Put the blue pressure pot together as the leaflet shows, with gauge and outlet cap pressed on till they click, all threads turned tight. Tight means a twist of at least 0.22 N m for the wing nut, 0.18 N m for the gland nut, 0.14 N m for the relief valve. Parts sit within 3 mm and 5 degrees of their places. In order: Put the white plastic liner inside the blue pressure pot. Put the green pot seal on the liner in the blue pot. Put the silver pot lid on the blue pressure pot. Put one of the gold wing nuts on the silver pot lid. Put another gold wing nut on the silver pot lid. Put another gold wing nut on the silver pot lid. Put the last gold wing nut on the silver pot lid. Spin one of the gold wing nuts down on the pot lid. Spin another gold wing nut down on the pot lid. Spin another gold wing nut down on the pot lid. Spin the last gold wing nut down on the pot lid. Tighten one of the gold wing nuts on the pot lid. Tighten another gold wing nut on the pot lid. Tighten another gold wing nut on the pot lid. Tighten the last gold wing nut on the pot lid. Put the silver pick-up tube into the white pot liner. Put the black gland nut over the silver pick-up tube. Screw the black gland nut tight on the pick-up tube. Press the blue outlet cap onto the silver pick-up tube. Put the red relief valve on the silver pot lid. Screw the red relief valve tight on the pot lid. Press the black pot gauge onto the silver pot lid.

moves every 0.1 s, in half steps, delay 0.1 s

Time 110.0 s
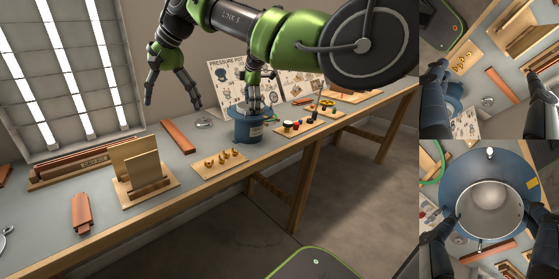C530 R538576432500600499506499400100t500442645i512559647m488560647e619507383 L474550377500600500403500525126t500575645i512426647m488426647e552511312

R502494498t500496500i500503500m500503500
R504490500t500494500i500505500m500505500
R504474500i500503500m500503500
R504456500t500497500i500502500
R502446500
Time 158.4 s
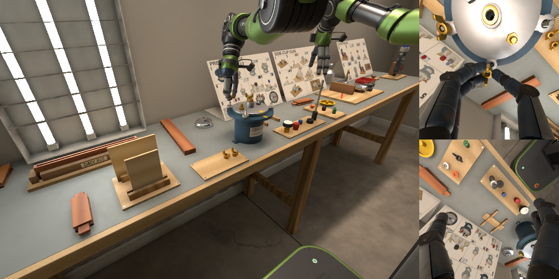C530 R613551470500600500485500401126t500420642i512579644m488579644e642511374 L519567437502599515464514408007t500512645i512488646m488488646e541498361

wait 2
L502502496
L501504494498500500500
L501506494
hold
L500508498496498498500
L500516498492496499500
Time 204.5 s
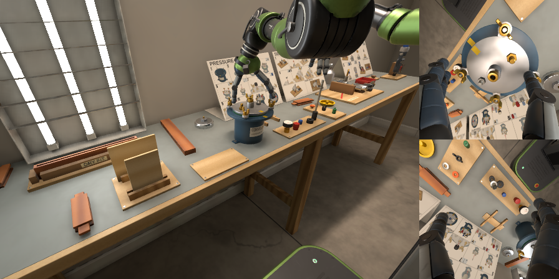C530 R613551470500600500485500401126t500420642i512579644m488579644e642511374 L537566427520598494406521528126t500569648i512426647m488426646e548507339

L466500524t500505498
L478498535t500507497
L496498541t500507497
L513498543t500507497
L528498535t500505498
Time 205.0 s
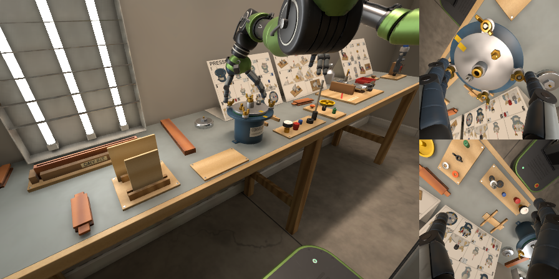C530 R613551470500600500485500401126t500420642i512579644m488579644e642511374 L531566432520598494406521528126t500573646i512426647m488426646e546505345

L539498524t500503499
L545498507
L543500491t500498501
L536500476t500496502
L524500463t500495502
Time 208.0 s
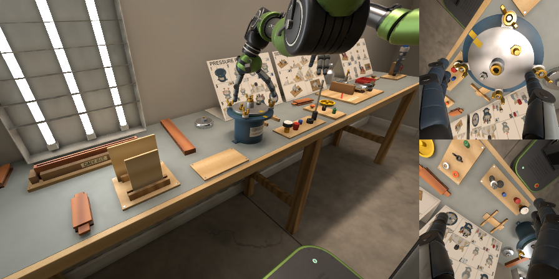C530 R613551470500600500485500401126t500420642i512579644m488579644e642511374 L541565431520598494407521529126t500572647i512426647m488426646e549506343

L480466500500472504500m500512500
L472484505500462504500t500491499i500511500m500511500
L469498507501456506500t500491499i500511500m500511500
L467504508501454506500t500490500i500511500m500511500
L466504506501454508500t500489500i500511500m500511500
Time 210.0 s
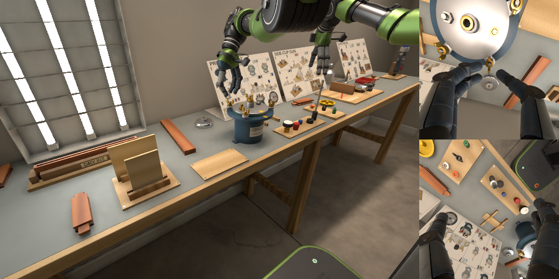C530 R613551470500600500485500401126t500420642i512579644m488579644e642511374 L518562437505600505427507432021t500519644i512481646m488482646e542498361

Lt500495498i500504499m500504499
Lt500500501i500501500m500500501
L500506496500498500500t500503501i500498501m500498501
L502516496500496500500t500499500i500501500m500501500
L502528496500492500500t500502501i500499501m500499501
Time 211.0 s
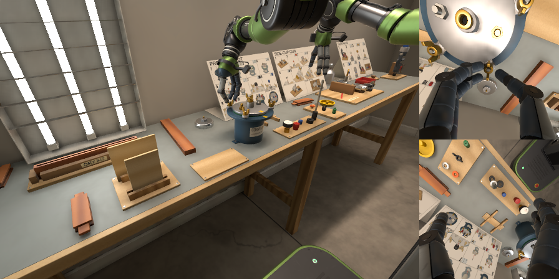C530 R613551470500600500485500401126t500420642i512579644m488579644e642511374 L519570437505600505432507427019t500519645i512483647m488482647e542496363

Lt500495500i500505500m500506499
L500504496i500505500
Lm500506500
L500502496t500500501i500505500m500505500
L500502498500516500500t500499500i500501500m500500499
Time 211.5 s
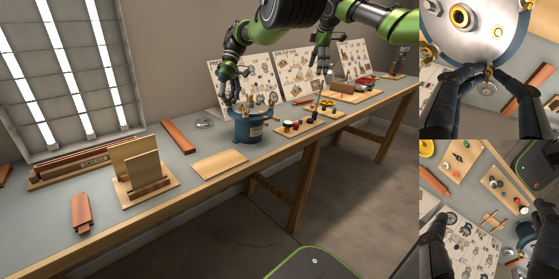C530 R613551470500600500485500401126t500420642i512579644m488579644e642511374 L518572437505600505432507427011t500515646i512486647m488487647e542496363

L500502498500542500500t500488495i500509497m500508497
L500500498500568500500t500476487i500517492m500515492
L500500498500582500500t500470482i500523488m500522489
L500498498500588502500i500524488m500520490
L502496498500588502500t500473485i500524488
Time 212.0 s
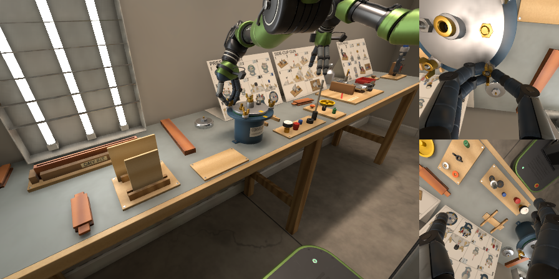C530 R613551470500600500485500401126t500420642i512579644m488579644e642511374 L518573437507600503413508452005t500511644i512487646m488491645e543498360

L502496498500588502500t500474485m500518491
L502496498500588500500i500525487
L502496498500590500500
L502496498502590500500
L502496496502590502500
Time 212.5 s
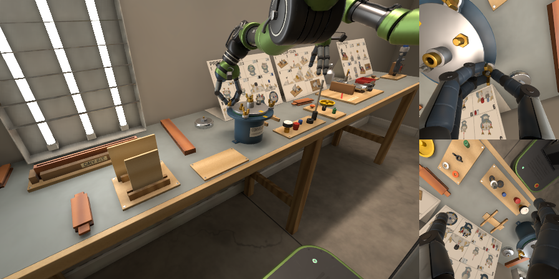C530 R613551470500600500485500401126t500420642i512579644m488579644e642511374 L518573438507600498401508513005t500511644i512487646m488492645e544503351

L502496496502590502500
L500496496502574502500
L500496496502548500500m500516492
hold
hold
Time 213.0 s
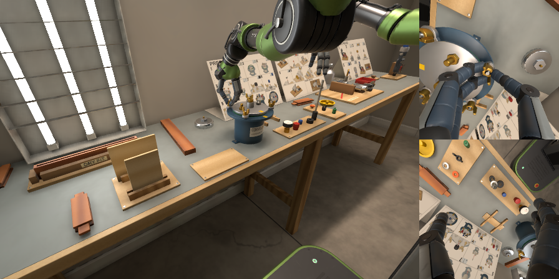C530 R613551470500600500485500401126t500420642i512579644m488579644e642511374 L519573438505600495423507563004t500511644i512487647m488493644e545506345

hold
Li500527486m500514493
L497496494500504500500
L497496494500520500500
L499498494500540500500
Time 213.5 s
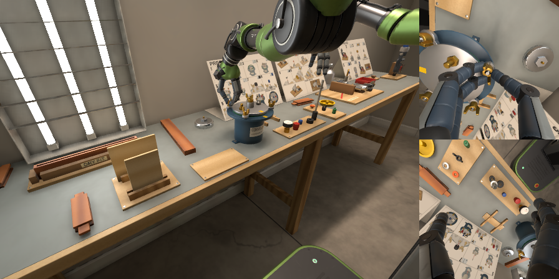C530 R613551470500600500485500401126t500420642i512579644m488579644e642511374 L519573438505600495426507567004t500511644i512487647m488493644e545506344

L500498496500556500500
L500496496500560500500
L497496494500544500500
Li500529485m500513494
hold
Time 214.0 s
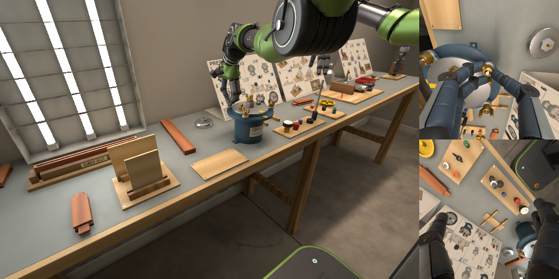C530 R613551470500600500485500401126t500420642i512579644m488579644e642511374 L519573438503600494451507587004t500511644i512485647m488495644e544506342

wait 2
Lt500480490i500523489m500509496
L495496494t500493497i500508497m500503499
L495494494t500501500i500499500m500499500
L495490494t500502500i500498500m500498500
L495472494t500503500i500497500m500496500
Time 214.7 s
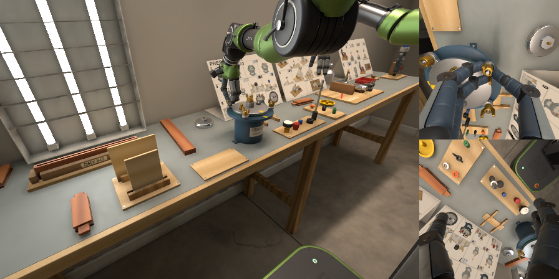C530 R613551470500600500485500401126t500420642i512579644m488579644e642511374 L519572438503600494453507588008t500513644i512484647m488494645e544506342

L497454494500500500500
L509444493502488500500
L527448493500472500500t500500499
L549466491500448500500t500501501i500501500m500495501
L567482489500430500500t500502501m500494501
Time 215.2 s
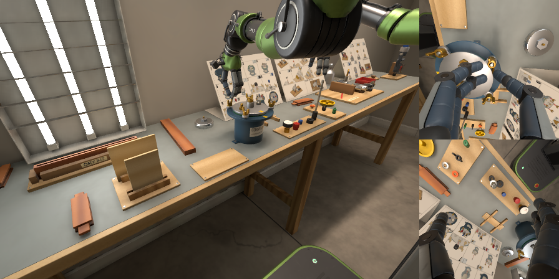C530 R613551470500600500485500401126t500420642i512579644m488579644e642511374 L522563437504600494441507581013t500515644i512481647m488490645e545507341

L577494486500418500500t500503501m500494501
L581498483500412500500t500502501m500496501
L581498483500412500500m500497501
L581498483500410500500
L579498486500412502500i500500499
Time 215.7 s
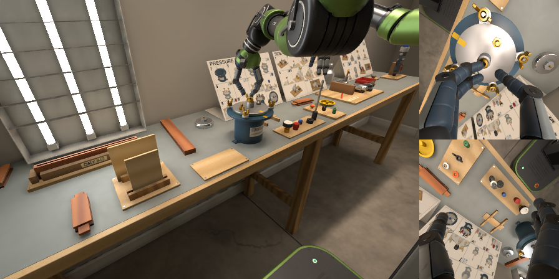C530 R613551470500600500485500401126t500420642i512579644m488579644e642511374 L539563434507600498406507532019t500518645i512482647m488483647e551506343

L579498486500412500500
L575498484498416500500
L569498487498424500500
L557498488498438500500
L543498489500454500500
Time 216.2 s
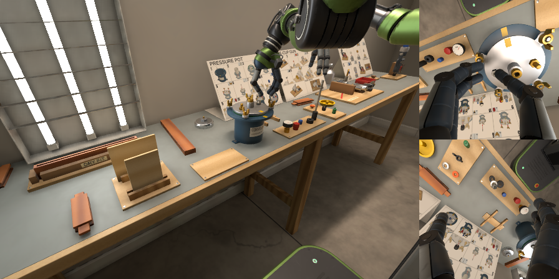C530 R613551470500600500485500401126t500420642i512579644m488579644e642511374 L553563432506600502402506479019t500518646i512482646m488483647e555504348

L525498491500472500500
L512498495500486498500
hold
hold
hold
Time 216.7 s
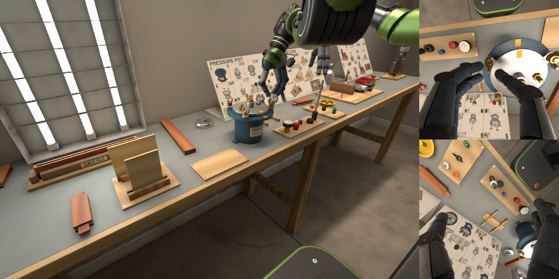C530 R613551470500600500485500401126t500420642i512579644m488579644e642511374 L558562431506600503407507463019t500518646i512482646m488483647e556503350

L500512498500498500500
L500524498500496500500
L500532498500496500500
L500534498500496500500
L500534496
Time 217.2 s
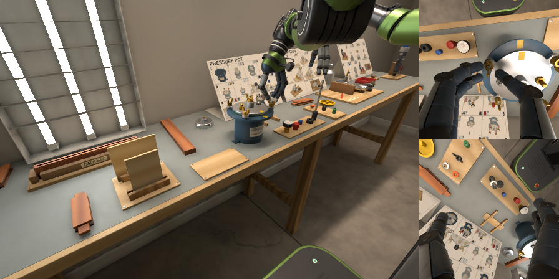C530 R613551470500600500485500401126t500420642i512579644m488579644e642511374 L558566431506600502408507461019t500518646i512482646m488483647e556503351

L500532496
L500524496
Lt500496500i500503500m500504500
L500506498t500495500i500504500m500505500
Lt500495500m500505500
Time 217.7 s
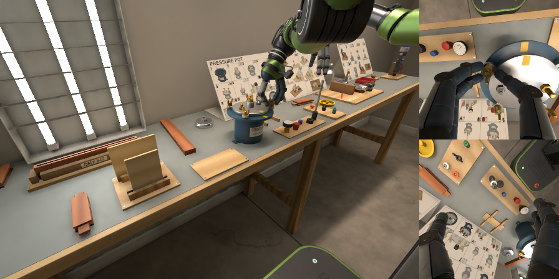C530 R613551470500600500485500401126t500420642i512579644m488579644e642511374 L558572431506600502409507460016t500517646i512483646m488484647e556502352

L500502498t500495500i500504500m500505500
L500502498500504500500t500500499i500504501m500500499
L500502498500530500500t500500499i500504500m500500499
L500502498502560500500t500492497i500504498m500506498
L500500498502584500500t500481492i500511495m500515495
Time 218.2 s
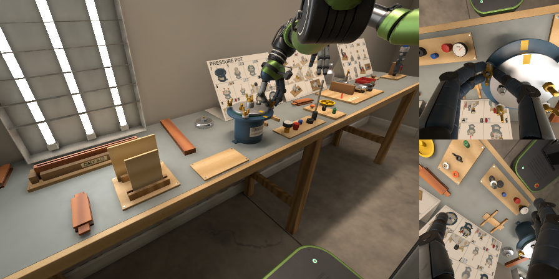C530 R613551470500600500485500401126t500420642i512579644m488579644e642511374 L558572431506600502405507468011t500515645i512487647m488486646e556503352

L500498498500594500500t500479491i500513494m500516494
L500498498500598500500t500479490i500516493
L500498498500598500500t500477488i500519491m500515493
L502498498502598500500t500475486i500522489m500517492
L502498498502598500500t500473484i500524488m500519491
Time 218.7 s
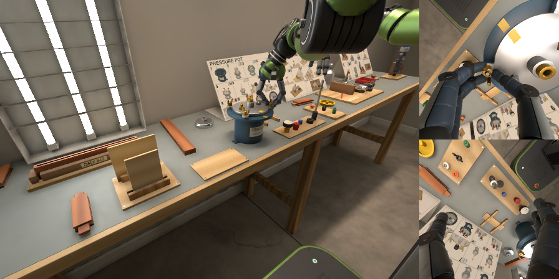C530 R613551470500600500485500401126t500420642i512579644m488579644e642511374 L558573432507600497406507534007t500512645i512486647m488490646e555506343

L502498496502598500500t500472483i500525487m500520490
L502498496500598500500
L502498496500598500500m500518491
L499498494502594500500i500526486m500514493
L499498494502568500500
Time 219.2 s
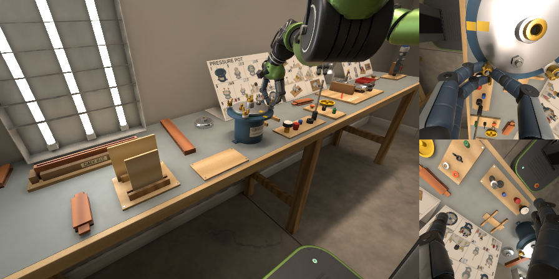C530 R613551470500600500485500401126t500420642i512579644m488579644e642511374 L558573432503600493456508590004t500511644i512485647m488495644e553509334

L497498494502538500500i500528485m500513494
hold
hold
hold
hold
L495496492t500486493i500516493m500506497
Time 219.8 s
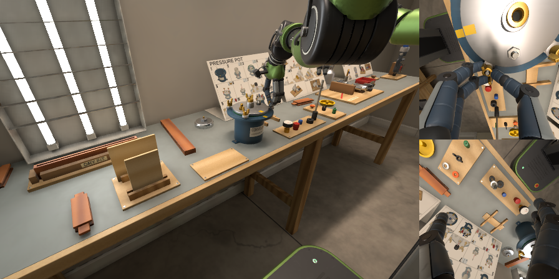C530 R613551470500600500485500401126t500420642i512579644m488579644e642511374 L559573432502600493471507595005t500511644i512484647m488495645e552509333

Lt500501500i500501500m500501500
L495494492t500501500i500499500m500499500
L495490494t500502500i500497500m500497500
L495472494t500502500i500497500m500495500
L494454497500498500500
L492446501500482500500i500498500
L489450509500464500500i500500499m500496500
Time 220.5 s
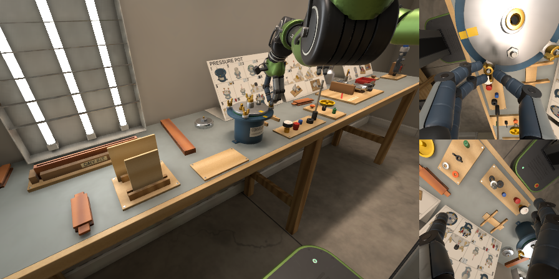C530 R613551470500600500485500401126t500420642i512579644m488579644e642511374 L558569432502600493471507596013t500515645i512481647m488490645e552509332

L484466518500440500500t500502500i500502499m500494501
L478482524500424500500m500494501
L476494525500412500500t500502501
L475496527500410500500t500502501m500497501
L473498525500408502500
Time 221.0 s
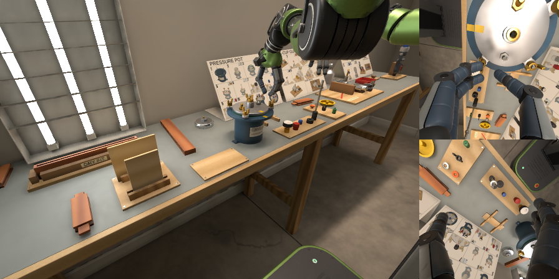C530 R613551470500600500485500401126t500420642i512579644m488579644e642511374 L555563435505600495435507576017t500517645i512482646m488484646e553507339

L471498525500408502500
L471498525500408502500
L473498527500408502500
L473498527500408502500
L475498527500408500500
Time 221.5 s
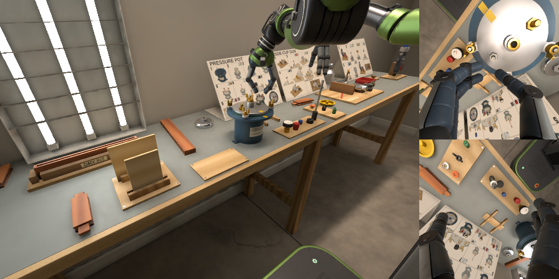C530 R613551470500600500485500401126t500420642i512579644m488579644e642511374 L549563441507600499402507519019t500518646i512482646m488483647e554502353

L473496525500408500500
L473496525500408500500
L472496523500410500500
L474496523498414500500
L478498518498428500500
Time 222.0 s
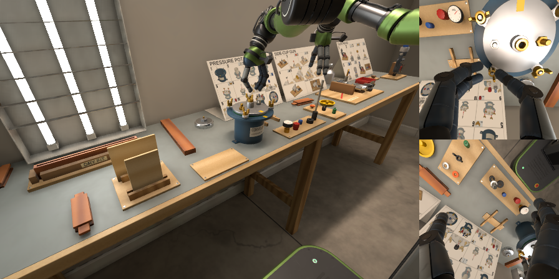C530 R613551470500600500485500401126t500420642i512579644m488579644e642511374 L543563448506600504412507454019t500518646i512482646m488483647e552494368

L483496514498444500500
L489498507500464500500
hold
hold
hold
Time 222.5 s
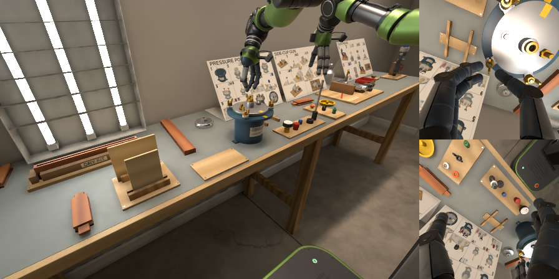C530 R613551470500600500485500401126t500420642i512579644m488579644e642511374 L540563451505600505436507424019t500518646i512482646m488483647e550486377

hold
L500510496
L500522496
L500532496
L500534498
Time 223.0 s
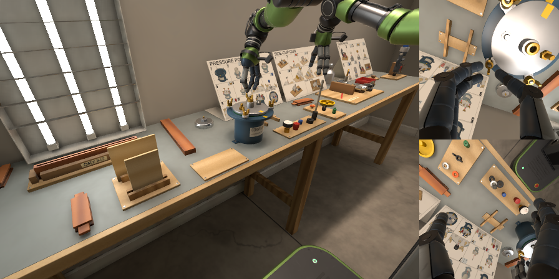C530 R613551470500600500485500401126t500420642i512579644m488579644e642511374 L540565451505600505436507423019t500518646i512482646m488483647e550485378

L500534498
L500532496
L500522496
L500512496t500496500i500504500m500504500
Lt500495500i500505500m500505500
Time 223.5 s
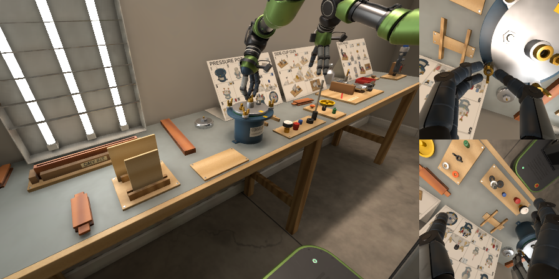C530 R613551470500600500485500401126t500420642i512579644m488579644e642511374 L540571451505600505436507424019t500518646i512482646m488483647e550482381

L500502496t500495500m500505500
Li500505500m500505500
L500502496500504500500t500500499i500505500m500501500
L500500498500530500500i500502500
L498500498500560500500t500487495i500507497m500509496
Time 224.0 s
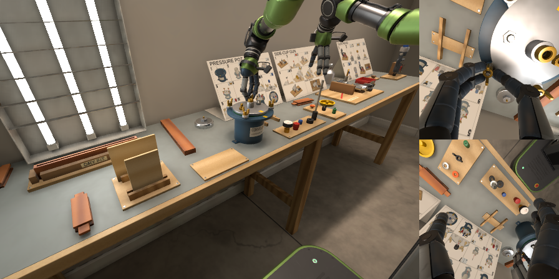C530 R613551470500600500485500401126t500420642i512579644m488579644e642511374 L540572451505600505436507424011t500515646i512487647m488487647e550482382

L498500498500582500500t500477489i500515493m500517492
L498498496500590502500t500479491i500514494m500514494
L500498498502592502500t500480491i500516493
L502498498502594500500t500479489i500518491m500514494
L502498498500596500500t500476487i500521489m500517492
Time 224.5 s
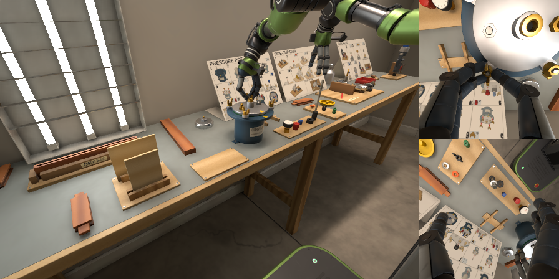C530 R613551470500600500485500401126t500420642i512579644m488579644e642511374 L540573452507600502406507467006t500512644i512488647m488491645e551489374

L502498498500596500500t500474485i500523488m500519491
L502498498500596502500t500472484i500524488
L502498496502594500500
L502496496502594500500i500524487
L502496496502590500500
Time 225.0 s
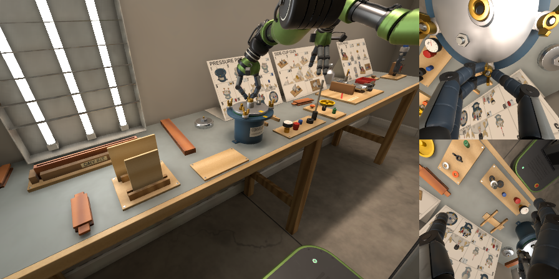C530 R613551470500600500485500401126t500420642i512579644m488579644e642511374 L540573452507600497406507534005t500512644i512488646m488492645e551497363

L500496496502564500500
L499496494502536500500
hold
hold
Lt500473484i500526486m500515492
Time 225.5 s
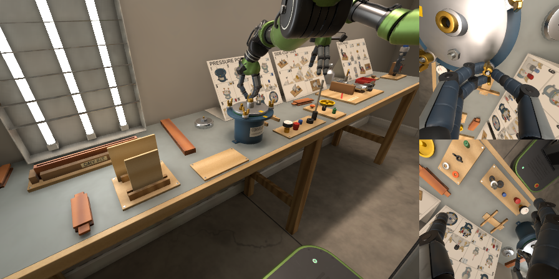C530 R613551470500600500485500401126t500420642i512579644m488579644e642511374 L540573452505600495428507569004t500511644i512487646m488493645e550500357

hold
L499498494500510500500
L499498494500526500500
L499498494500542500500
L499498494500550500500
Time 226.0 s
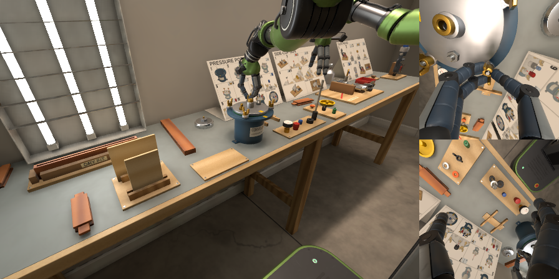C530 R613551470500600500485500401126t500420642i512579644m488579644e642511374 L540573452504600495437507577004t500511644i512487647m488493645e550501356

L497496494500544500500
L497496494500530500500i500528485m500514493
hold
hold
hold
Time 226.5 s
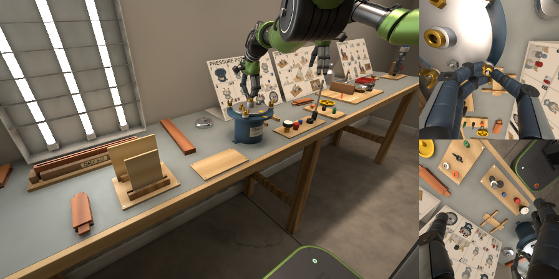C530 R613551470500600500485500401126t500420642i512579644m488579644e642511374 L541573452503600494453507588004t500511644i512486647m488494644e549502355

Li500529484m500512494
Lt500479489i500523489m500509496
Lt500493497i500508497m500503499
Lt500501500i500499500m500499500
L497494492t500502500i500498500m500498500
L497490494t500503500i500497500m500497500
L495474494t500502500m500497500
L495456492500498498500m500498499
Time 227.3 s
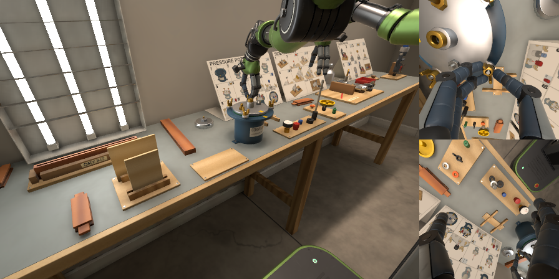C530 R613551470500600500485500401126t500420642i512579644m488579644e642511374 L540571452503600494454507588012t500515645i512482647m488490645e549502354

L496446482500484498500
L495450470500468500500m500497500
L490466449500446500500t500501500i500501499m500495501
L485482431500430500500t500502501m500494502
L482494422500418500500t500502501i500501500
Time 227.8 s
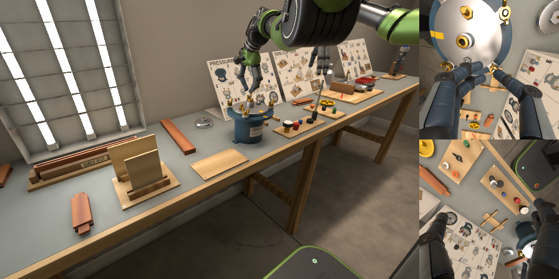C530 R613551470500600500485500401126t500420642i512579644m488579644e642511374 L539563446504600495436507577014t500516645i512482647m488487645e549503350

L479498418500412500500t500502501m500497501
L479498416498410500500
L477498416498410500500t500501500m500499500
L479500416498410500500m500499500
L479500416498412500500
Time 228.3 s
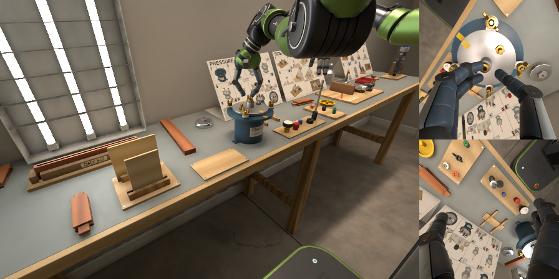C530 R613551470500600500485500401126t500420642i512579644m488579644e642511374 L534562428507600499402507518018t500518646i512482647m488483646e549507339

L482500422498416500500
L482500427498424500500
L485500439498438500500
L489500453498452500500
L495498472498470500500
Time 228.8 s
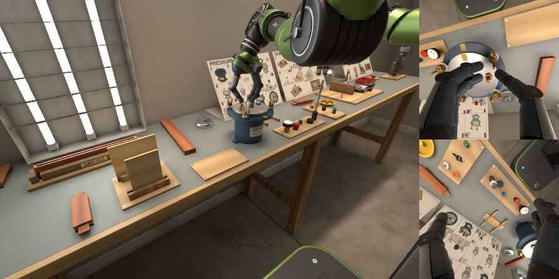C530 R613551470500600500485500401126t500420642i512579644m488579644e642511374 L531562414507600503406507467019t500518645i512482647m488483646e549509332

hold
L499500494
L500500496
hold
hold
L500510498500494500500
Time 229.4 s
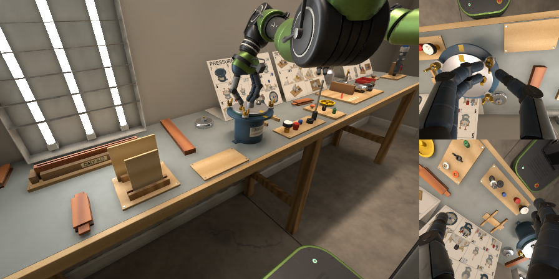C530 R613551470500600500485500401126t500420642i512579644m488579644e642511374 L530562413506600502408507461019t500518645i512482647m488483646e549509332

L500522498500488500500
L502532498500484500500
L502536498502484500500
L502536498
L500532498500494500500
